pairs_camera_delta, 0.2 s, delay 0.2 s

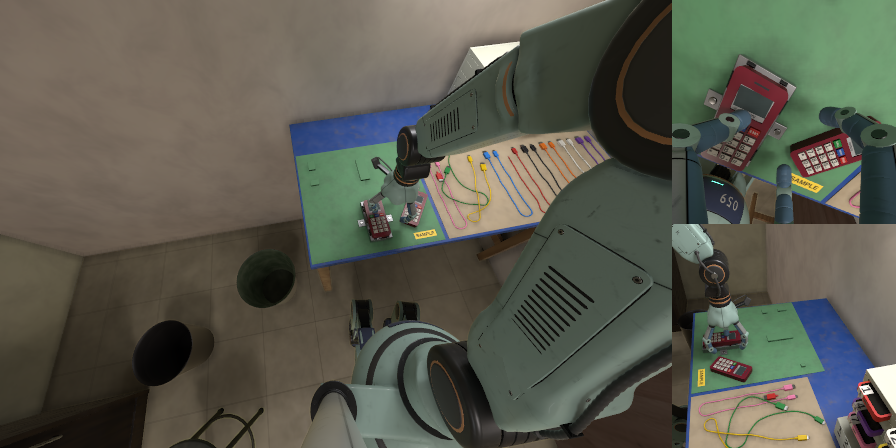R 160 -49 653, -1 40 92, 98 -17 8, 79, tips 0 -46 145, 42 24 147, -42 24 147. Base. Camera 620, 0 -41 -91

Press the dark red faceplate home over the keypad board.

position x=+3 y=-1 z=+0 rotation rx=+0.3 ry=+3.2 rz=-1.4 grip=+32 thumb thumb_x=+0 thumb_y=-24 thumb_z=+3 index index_x=+11 index_y=+7 index_z=+0 middle middle_x=-12 middle_y=+7 middle_z=+0
